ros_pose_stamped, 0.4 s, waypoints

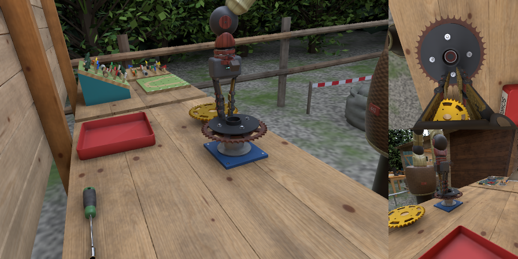R 705 73 127, 0 0 -100, 93 37 0, 19. Base. Camera 711 877 435, 12 -90 -41, -99 -9 -8
pose: {position: {x: 0.7052, y: 0.0727, z: 0.1268}, orientation: {x: 0.562, y: 0.827, z: 0.002, w: 0.001}}
gripper: {position: 0.0187}
base: {forward: 0.0000, left: 0.0000, turn_left: 0.000}

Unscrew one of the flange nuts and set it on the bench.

pose: {position: {x: 0.7057, y: 0.0729, z: 0.1266}, orientation: {x: 0.872, y: 0.490, z: 0.003, w: -0.002}}
base: {forward: -0.0001, left: 0.0002, turn_left: 0.000}
